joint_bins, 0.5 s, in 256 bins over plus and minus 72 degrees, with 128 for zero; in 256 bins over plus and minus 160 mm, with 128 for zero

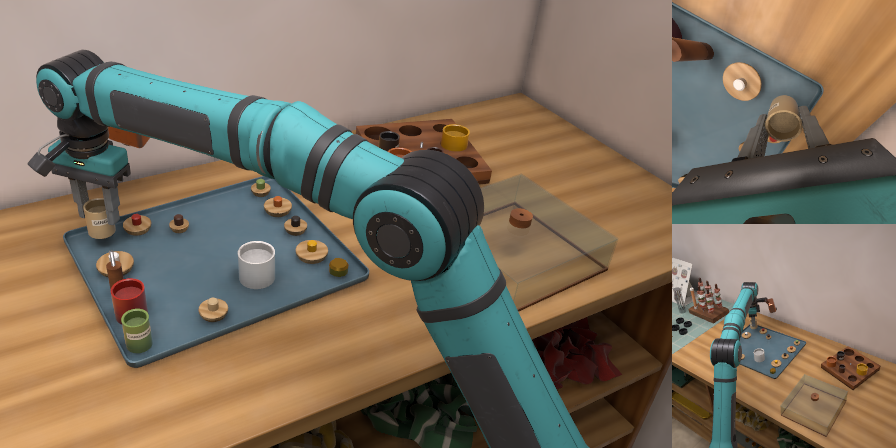R joints -50 30 65 0 85 76, 629 683 66, 0 0 -100, 43 90 0, 42. Base. Camera -353 460 748, 80 -13 -59, -13 -99 4

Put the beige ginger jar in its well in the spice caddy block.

138 117 137 128 130 118 75 128 128 128
